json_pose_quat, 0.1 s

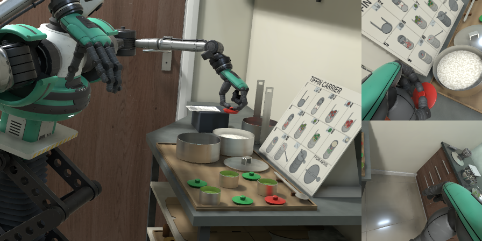R 327 -335 312, -1 0 -100, 98 -18 -1, 96, tips 15 -12 123, 21 106 124, 4 106 125, -13 107 122, -28 104 102. L 469 460 118, -4 -13 -99, -99 17 2, 2, tips 18 -34 106, 19 -57 108, 6 -45 63, -10 -43 56, -22 -42 51. Base. Camera 838 -1458 535, -26 94 -23, 95 29 8
{"right": {"position": [0.327, -0.335, 0.312], "rotation": [0.005, -0.768, -0.640, 0.003], "gripper": 0.096, "thumb": [0.015, -0.012, 0.123], "index": [0.021, 0.106, 0.124], "middle": [0.004, 0.106, 0.125], "ring": [-0.013, 0.107, 0.122], "little": [-0.028, 0.104, 0.102]}, "left": {"position": [0.469, 0.460, 0.118], "rotation": [0.056, 0.645, -0.761, 0.035], "gripper": 0.002, "thumb": [0.018, -0.034, 0.106], "index": [0.019, -0.057, 0.108], "middle": [0.006, -0.045, 0.063], "ring": [-0.010, -0.043, 0.056], "little": [-0.022, -0.042, 0.051]}, "base": [0.000, 0.000, 0.000]}

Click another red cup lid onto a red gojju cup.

{"right": {"position": [0.327, -0.335, 0.311]}, "left": {"position": [0.464, 0.511, 0.107], "rotation": [0.055, 0.651, -0.756, 0.034], "gripper": 0.000, "thumb": [0.018, -0.038, 0.104], "index": [0.020, -0.050, 0.104], "ring": [-0.010, -0.042, 0.056]}}
